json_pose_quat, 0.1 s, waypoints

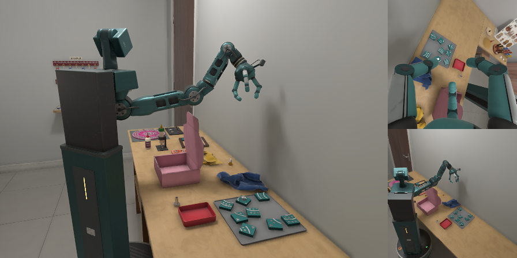R 248 -551 1257, -60 -30 -74, -59 79 16, 65, tips 0 -41 152, 35 20 152, -35 20 152. Base. Camera -824 -759 1420, 88 38 -29, 40 -92 2
{"arm": {"position": [0.248, -0.551, 1.257], "rotation": [0.360, 0.322, -0.875, 0.039], "gripper": 0.065, "thumb": [0.000, -0.041, 0.152], "index": [0.035, 0.020, 0.152], "middle": [-0.035, 0.020, 0.152]}, "base": [0.000, 0.000, 0.000]}

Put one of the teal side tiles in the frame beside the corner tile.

{"arm": {"position": [0.176, -0.599, 1.170], "rotation": [0.240, 0.363, -0.900, -0.033], "middle": [-0.035, 0.020, 0.153]}}
